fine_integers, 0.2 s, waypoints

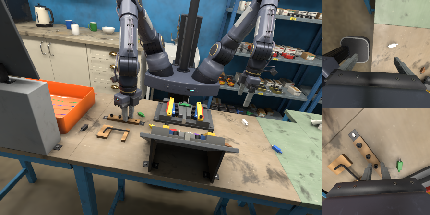R 546 -211 26, 0 0 -100, -87 50 0, 25. L 347 299 102, 0 -1 -100, 100 0 0, 108. Base. Camera 1174 -26 487, -85 -6 -52, -14 99 10
54575,-21107,2563,-15748,27162,19,2472,34672,29882,10213,22198,22167,-57,10774,0,0,0

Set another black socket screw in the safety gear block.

54582,-21112,2577,-15730,27136,-4,0,34681,29884,10210,22198,22167,-70,10774,-2,-5,0
